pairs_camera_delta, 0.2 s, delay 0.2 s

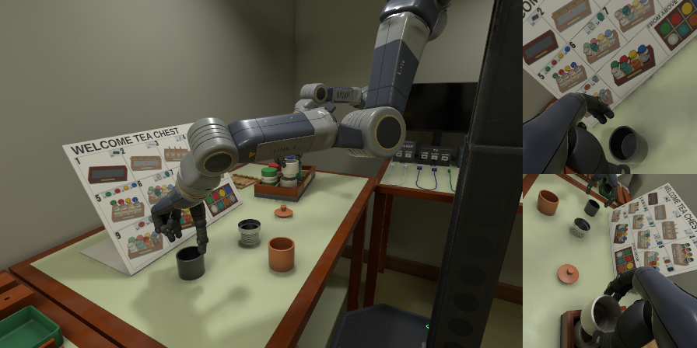R 93 -42 902, 3 95 30, -82 19 -54, 48, tips 15 15 124, 24 78 125, 6 78 125, -10 43 56, -22 42 50. L -149 134 559, 3 95 30, 80 16 -58, 69, tips 15 -4 124, 24 -89 125, 7 -88 125, -10 -40 66, -21 -40 59. Base. Camera 368, -3 -95 -30

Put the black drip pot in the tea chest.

R: position x=-3 y=-2 z=+20 rotation rx=+0.2 ry=+4.0 rz=+1.1 grip=-15 thumb thumb_x=+2 thumb_y=+23 thumb_z=-4 index index_x=-1 index_y=-13 index_z=-2 middle middle_x=+0 middle_y=-13 middle_z=-3 ring ring_x=+0 ring_y=+0 ring_z=+0 little little_x=+1 little_y=+0 little_z=+0 | L: position x=+0 y=+0 z=+0 grip=+1 thumb thumb_x=+0 thumb_y=+0 thumb_z=+0 index index_x=+0 index_y=+0 index_z=+0 middle middle_x=+0 middle_y=+0 middle_z=+0 little little_x=+0 little_y=+0 little_z=+0 | base forward=+0 left=+0 turn_left=+0.0
